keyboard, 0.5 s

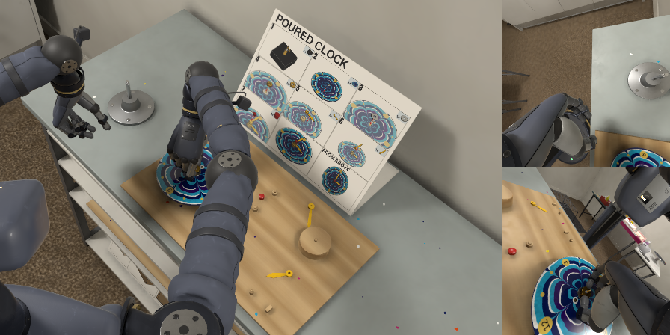R -65 1069 774, -1 100 -3, -25 -3 -97, 8, tips 18 30 106, 18 62 108, 6 45 63, -10 43 55, -22 42 51. L -276 965 805, 57 82 -8, 81 -58 -11, 32, tips 15 -23 124, 24 -70 125, 6 -70 125, -10 -41 66, -22 -39 60. Base. Camera 1112, 5 80 59, 100 -6 0

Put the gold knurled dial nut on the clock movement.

R> f2 w3 e27 x8 thumb -2 1 0 index 1 -2 -1 L> x1
